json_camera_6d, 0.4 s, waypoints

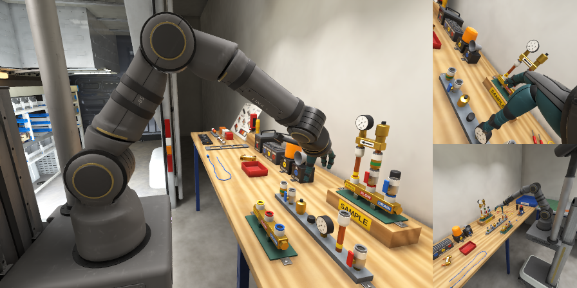R 283 78 620, 8 86 50, 80 -35 48, 81, tips 13 -10 103, 20 89 104, 5 90 105. Base. Camera 447, -1 -96 -27
{"arm": {"position": [0.283, 0.078, 0.620], "rotation": [-0.589, -0.363, 0.722, 0.804, -0.354, 0.478], "gripper": 0.081, "thumb": [0.013, -0.010, 0.103], "index": [0.020, 0.089, 0.104], "middle": [0.005, 0.090, 0.105]}, "base": [0.000, 0.000, 0.000]}

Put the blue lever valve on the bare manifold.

{"arm": {"position": [0.247, 0.083, 0.789], "rotation": [-0.833, -0.072, 0.549, 0.526, -0.413, 0.743], "gripper": 0.081, "thumb": [0.013, -0.010, 0.103], "index": [0.020, 0.089, 0.104], "middle": [0.005, 0.090, 0.105]}, "base": [0.000, 0.000, 0.000]}
